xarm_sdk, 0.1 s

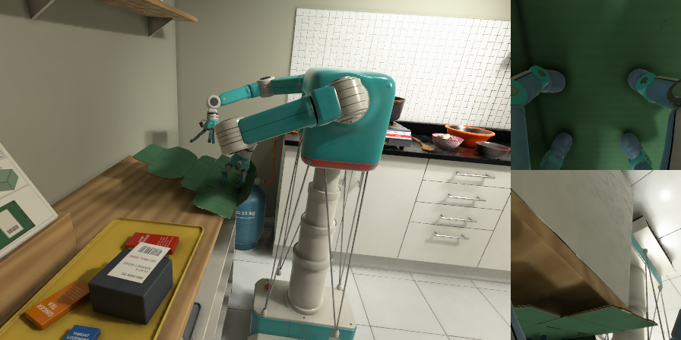R 534 -297 867, -5 30 -95, -99 -14 1, 126, tips 0 -101 103, 102 0 102, 0 104 100, -104 0 100. L 376 0 819, 33 1 -94, 65 72 23, 70, tips 0 43 123, 41 0 122, 0 -40 122, -42 0 123. Base. Camera 201 1055 1303, 7 -93 -37, -99 -10 7
right.set_servo_cartesian([534.4, -297.5, 866.6, 179.6, 17.6, -82.0])
right.set_gripper_position(850)
right.move_thumb(0.0, -101.3, 103.2)
right.move_index(102.4, 0.0, 102.1)
right.move_middle(0.0, 104.0, 100.3)
right.move_ring(-104.0, 0.0, 100.3)
left.set_servo_cartesian([375.7, -0.2, 819.1, 166.1, 13.5, 134.4])
left.set_gripper_position(469)
left.move_thumb(0.0, 43.1, 123.1)
left.move_index(41.3, 0.0, 121.9)
left.move_middle(0.0, -39.8, 121.9)
left.move_ring(-41.5, 0.0, 122.8)
base.move(0.0, 0.0, 0.0)

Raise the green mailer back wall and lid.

right.set_servo_cartesian([568.3, -286.8, 860.4, 180.1, 22.4, -81.2])
right.move_thumb(0.0, -105.0, 97.8)
right.move_index(105.1, 0.0, 98.1)
right.move_middle(0.0, 105.6, 98.6)
right.move_ring(-105.6, 0.0, 98.6)
left.set_servo_cartesian([377.3, 1.0, 813.1, 161.9, 16.6, 133.6])
left.set_gripper_position(518)
left.move_thumb(0.0, 42.9, 123.1)
left.move_index(45.7, 0.0, 123.9)
left.move_middle(0.0, -47.3, 123.9)
left.move_ring(-44.8, 0.0, 123.7)
